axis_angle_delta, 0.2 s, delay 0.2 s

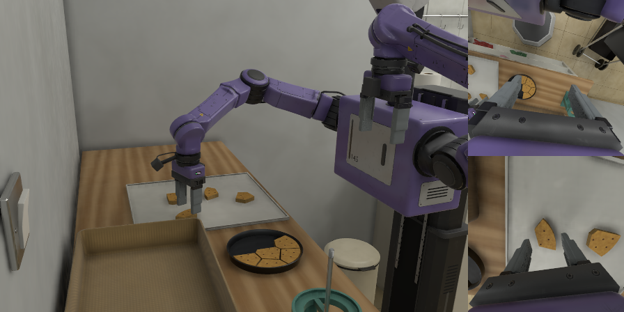R 590 -160 43, 1 0 -100, 33 -94 0, 60. L 260 200 318, 0 0 -100, 0 100 0, 94. Base. Camera 866 954 566, -33 -89 -32, -94 34 1

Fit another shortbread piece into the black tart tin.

right position: 0.1 0.0 -1.0; gripper: 4.4
left position: 0.0 0.0 0.0
